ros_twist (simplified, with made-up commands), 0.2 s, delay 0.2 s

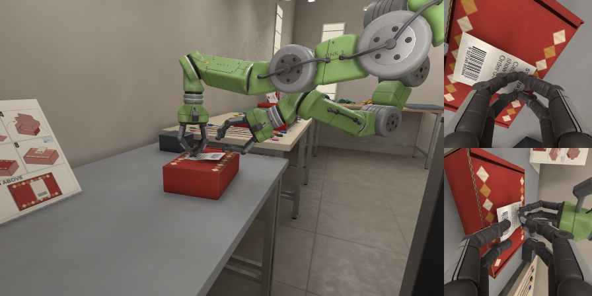R 519 -26 132, 87 -3 -50, 50 -2 87, 22, tips 19 -18 146, 18 19 147, -18 19 146, -18 -18 146. L 623 -31 91, 2 -1 -100, 91 41 2, 0, tips 19 5 145, 18 -6 145, -18 -5 145, -18 5 145. Base. Camera 346 674 300, 24 -94 -25, -97 -26 2

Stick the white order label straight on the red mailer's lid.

right_twist: {linear: {x: 0.010, y: 0.002, z: -0.006}, angular: {x: 0.00, y: 0.00, z: 0.00}}
right_gripper: {position: 0.021}
right_thumb: {thumb_x: 0.000, thumb_y: 0.000, thumb_z: 0.000}
right_index: {index_x: 0.000, index_y: 0.000, index_z: 0.000}
right_middle: {middle_x: 0.000, middle_y: 0.000, middle_z: 0.000}
right_ring: {ring_x: 0.000, ring_y: 0.000, ring_z: 0.000}
left_twist: {linear: {x: 0.000, y: 0.000, z: 0.000}, angular: {x: 0.00, y: 0.00, z: 0.00}}
left_gripper: {position: 0.000}
left_thumb: {thumb_x: 0.000, thumb_y: 0.000, thumb_z: 0.000}
left_index: {index_x: 0.000, index_y: 0.000, index_z: 0.000}
left_middle: {middle_x: 0.000, middle_y: 0.000, middle_z: 0.000}
left_ring: {ring_x: 0.000, ring_y: 0.000, ring_z: 0.000}
cmd_vel: {linear: {x: 0.000, y: 0.000}, angular: {z: 0.00}}
